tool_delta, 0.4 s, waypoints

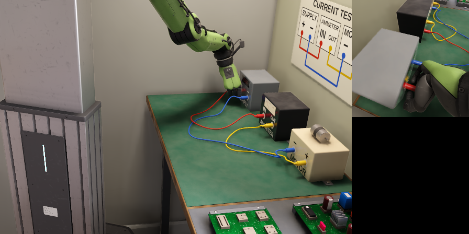R 276 635 1579, 30 81 51, 17 48 -86, 14, tips 16 25 106, 17 66 108, 6 43 69, -10 41 60. Base. Camera 670, 2 43 90, 100 -4 0

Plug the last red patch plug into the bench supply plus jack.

R498499500500500500499t501502500i500501500m500500505r500500505 B500500500
